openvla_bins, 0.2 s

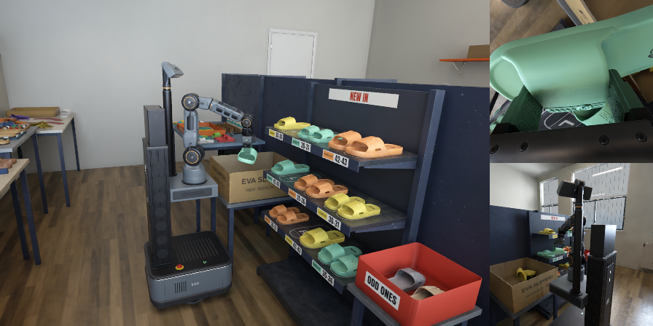R 19 -78 1914, 2 89 46, 14 -46 88, 78. Base. Camera 1375, 3 -96 -27

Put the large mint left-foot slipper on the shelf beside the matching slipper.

130 144 90 126 178 134 185 128 128 128
